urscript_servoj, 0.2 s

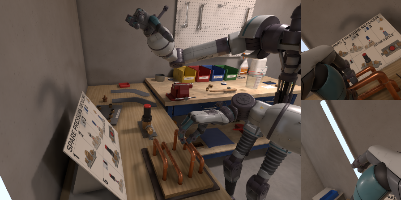R joints 70 46 -39 101 101 -36 34, 746 -77 1391, -2 94 -35, 92 16 37, 119, tips 21 -14 152, 30 130 154, 6 130 155. L joints 56 43 -71 123 -6 -68 74, 652 41 995, 49 -9 -87, -85 15 -50, 10, tips 21 -42 153, 34 -72 155, 8 -73 154. Torso joints 551. Base. Camera 1013 455 1394, -40 -82 -40, -91 42 3
servoj([1.2130, 0.8001, -0.6889, 1.7610, 1.7673, -0.6256, 0.5916]) # right
rq_move(0) # right
set_thumb([0.021, -0.014, 0.152]) # right
set_index([0.030, 0.130, 0.154]) # right
set_middle([0.006, 0.130, 0.155]) # right
servoj([0.9722, 0.7490, -1.2349, 2.1512, -0.1120, -1.1795, 1.2849]) # left
rq_move(234) # left
set_thumb([0.021, -0.042, 0.153]) # left
set_index([0.034, -0.072, 0.155]) # left
set_middle([0.008, -0.073, 0.154]) # left
set_torso([0.551])
set_base([0.000, 0.000, 0.0000])

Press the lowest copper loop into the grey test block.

servoj([1.2122, 0.8007, -0.6890, 1.7618, 1.7673, -0.6251, 0.5918]) # right
servoj([0.9927, 0.7514, -1.2177, 2.1762, -0.0751, -1.2051, 1.2630]) # left
rq_move(255) # left
set_thumb([0.023, -0.063, 0.146]) # left
set_index([0.032, -0.061, 0.151]) # left
set_middle([0.008, -0.064, 0.150]) # left
set_base([0.000, 0.000, -0.0003])
